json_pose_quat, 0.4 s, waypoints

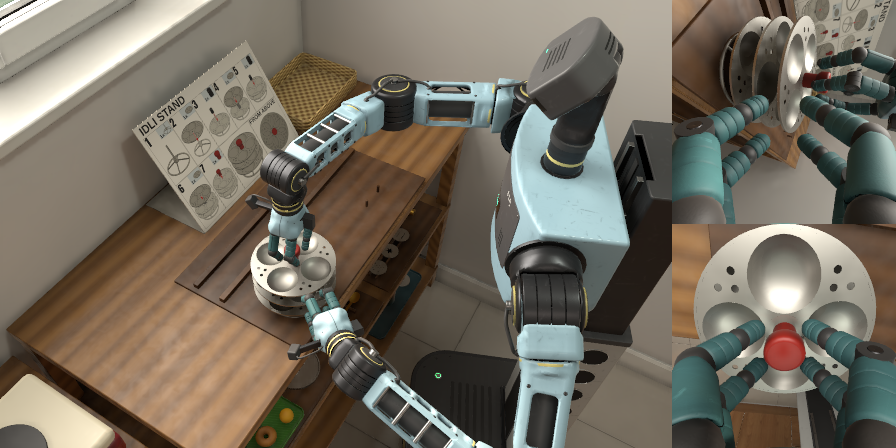R 518 23 158, 0 0 -100, -24 -97 0, 28, tips 18 -22 131, 19 22 131, -19 22 131, -19 -22 131. L 445 146 151, 47 -78 -41, 21 -35 91, 24, tips 18 20 131, 19 -20 131, -19 -20 131, -19 20 131. Base. Camera 304 780 1127, 11 -65 -75, -99 -16 0
{"right": {"position": [0.518, 0.023, 0.158], "rotation": [0.002, -0.993, 0.121, 0.002], "gripper": 0.028, "thumb": [0.018, -0.022, 0.131], "index": [0.019, 0.022, 0.131], "middle": [-0.019, 0.022, 0.131], "ring": [-0.019, -0.022, 0.131]}, "left": {"position": [0.445, 0.146, 0.151], "rotation": [0.524, 0.809, 0.225, 0.143], "gripper": 0.024, "thumb": [0.018, 0.020, 0.131], "index": [0.019, -0.020, 0.131], "middle": [-0.019, -0.020, 0.131], "ring": [-0.019, 0.020, 0.131]}, "base": [0.000, 0.000, 0.000]}

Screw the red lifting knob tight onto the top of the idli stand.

{"right": {"position": [0.519, 0.023, 0.157], "rotation": [0.001, -0.915, -0.405, 0.002]}, "left": {"thumb": [0.018, 0.020, 0.130], "middle": [-0.019, -0.020, 0.132]}}
